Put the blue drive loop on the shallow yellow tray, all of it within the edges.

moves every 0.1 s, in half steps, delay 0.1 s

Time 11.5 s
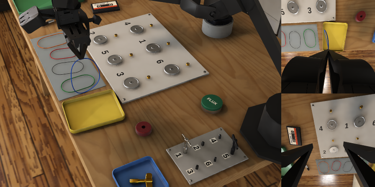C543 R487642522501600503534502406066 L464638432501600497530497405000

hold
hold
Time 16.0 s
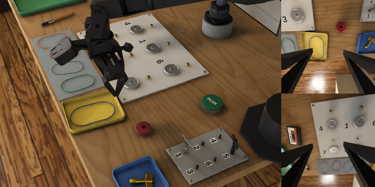C543 R487642522501600503534502406066 L483646415503600496531495405066

hold
hold
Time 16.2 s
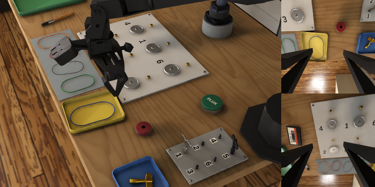C543 R487642522501600503534502406066 L483646415503600496531495405066

hold
hold
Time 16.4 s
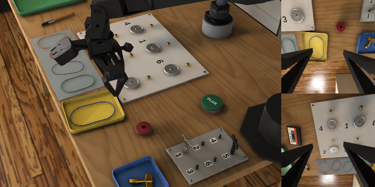C543 R487642522501600503534502406066 L483646415503600496531495405066

hold
hold
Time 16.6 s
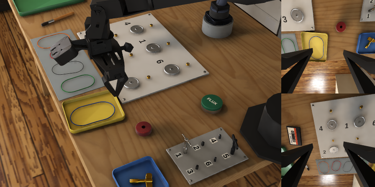C543 R487642522501600503534502406066 L483646415503600496531495405066

done
